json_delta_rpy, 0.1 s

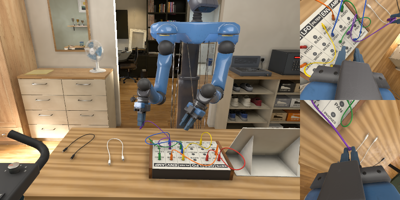R 529 -378 954, 30 -8 -95, 78 -55 29, 10. L 594 -142 976, 11 -51 -85, -84 -51 20, 28. Base. Camera 1521 -324 1469, -94 0 -35, -1 100 1

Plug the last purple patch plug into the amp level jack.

{"right": {"position": {"x": 23.6, "y": 5.1, "z": 13.6}, "rotation": {"roll": 5.6, "pitch": -1.2, "yaw": 0.1}, "grip": 0.00}, "left": {"position": {"x": -15.1, "y": 17.3, "z": 2.9}, "rotation": {"roll": -1.5, "pitch": 6.7, "yaw": 5.6}}}
